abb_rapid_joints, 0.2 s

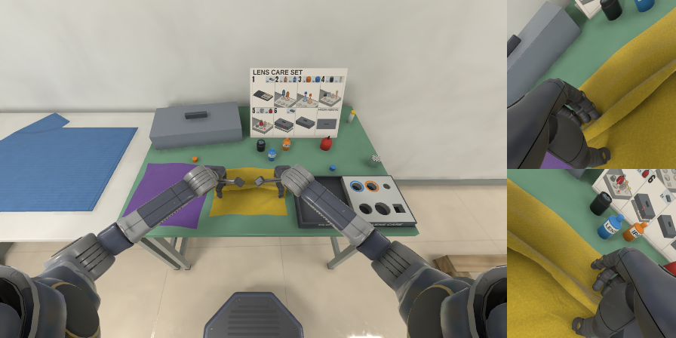R joints 38 36 -79 89 10 -66 44, 531 -98 855, 1 0 -100, 100 5 1, 63, tips 15 7 124, 21 102 125, 4 68 125, -12 65 121, -28 68 109. L joints 45 43 -90 90 15 -63 49, 528 123 855, 2 0 -100, -100 6 -2, 41, tips 14 -8 124, 21 -63 125, 4 -66 125, -13 -66 121, -28 -68 109. Torso joints 644. Base. Head 0 52. Camera 108 0 1498, 62 0 -78, 0 -100 0
T_ROB_R: MoveAbsJ [37.8,35.5,-79.3,88.7,9.7,-66.3,44.0], vmax, fine, tool0;
T_ROB_R: g_MoveTo 63.2;
T_ROB_R: Set_thumb [14.6,6.7,124.3];
T_ROB_R: Set_index [20.8,102.3,125.4];
T_ROB_R: Set_middle [4.0,67.7,125.2];
T_ROB_R: Set_ring [-12.4,64.7,121.5];
T_ROB_R: Set_little [-27.7,67.9,109.5];
T_ROB_L: MoveAbsJ [44.7,43.0,-90.1,90.4,15.2,-63.4,49.1], vmax, fine, tool0;
T_ROB_L: g_MoveTo 41.5;
T_ROB_L: Set_thumb [14.4,-8.1,124.2];
T_ROB_L: Set_index [21.0,-62.8,125.2];
T_ROB_L: Set_middle [4.3,-66.4,125.2];
T_ROB_L: Set_ring [-12.6,-65.7,121.5];
T_ROB_L: Set_little [-27.7,-68.1,109.2];
Set_torso [643.7];
Set_base [0.0,0.0,0.0];
Set_head [0.0,51.6];

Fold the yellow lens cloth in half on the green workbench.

T_ROB_R: MoveAbsJ [38.0,35.1,-79.7,88.4,9.1,-65.7,44.1], vmax, fine, tool0;
T_ROB_R: g_MoveTo 61.0;
T_ROB_R: Set_thumb [15.3,6.9,124.4];
T_ROB_R: Set_index [20.8,103.9,124.8];
T_ROB_R: Set_middle [4.0,62.7,125.2];
T_ROB_R: Set_ring [-12.4,59.7,121.5];
T_ROB_R: Set_little [-27.7,61.9,109.5];
T_ROB_L: MoveAbsJ [44.8,42.7,-90.4,90.2,14.7,-62.9,49.3], vmax, fine, tool0;
T_ROB_L: g_MoveTo 36.7;
T_ROB_L: Set_thumb [15.3,-8.5,124.4];
T_ROB_L: Set_index [21.0,-57.8,125.2];
T_ROB_L: Set_middle [4.3,-61.4,125.2];
T_ROB_L: Set_ring [-12.6,-60.8,121.5];
T_ROB_L: Set_little [-27.7,-63.1,109.2];
Set_head [0.1,51.5];
